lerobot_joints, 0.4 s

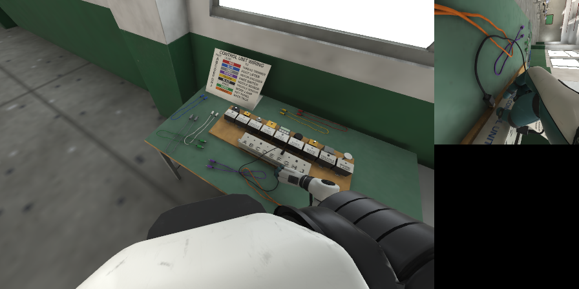R joints -45 46 91 -29 23 -1, 266 -402 46, 66 -23 -72, 33 94 0, 9, tips 15 29 125, 15 64 125, 6 43 74, -10 40 66, -22 39 59. Torso joints 433. Base. Head -12 57. Camera 57 -20 762, 52 -11 -84, -21 -98 0
{"j1.pos": -44.7, "j2.pos": 46.4, "j3.pos": 90.6, "j4.pos": -29.4, "j5.pos": 22.7, "j6.pos": -0.7, "grip.pos": 10, "thumb_x.pos": 15.2, "thumb_y.pos": 29.5, "thumb_z.pos": 124.7, "index_x.pos": 15.3, "index_y.pos": 64.2, "index_z.pos": 125.3, "middle_x.pos": 6.1, "middle_y.pos": 43.4, "middle_z.pos": 74.4, "ring_x.pos": -9.7, "ring_y.pos": 40.4, "ring_z.pos": 66.1, "little_x.pos": -21.6, "little_y.pos": 38.8, "little_z.pos": 59.4, "t1.pos": 433.1, "forward.pos": 0.0, "left.pos": 0.0, "turn_left.pos": 0.0, "pan.pos": -12.3, "tilt.pos": 57.4}

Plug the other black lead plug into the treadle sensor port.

{"j1.pos": -41.1, "j2.pos": 44.2, "j3.pos": 85.9, "j4.pos": -35.2, "j5.pos": 26.9, "j6.pos": 1.9, "grip.pos": 10, "thumb_x.pos": 15.2, "thumb_y.pos": 29.1, "thumb_z.pos": 124.7, "index_x.pos": 15.0, "index_y.pos": 64.8, "index_z.pos": 125.3, "middle_x.pos": 6.0, "middle_y.pos": 43.3, "middle_z.pos": 74.9, "ring_x.pos": -10.0, "ring_y.pos": 40.5, "ring_z.pos": 66.6, "little_x.pos": -21.3, "little_y.pos": 38.8, "little_z.pos": 59.9, "t1.pos": 433.1, "forward.pos": 0.0, "left.pos": -0.2, "turn_left.pos": 0.0, "pan.pos": -12.3, "tilt.pos": 57.4}
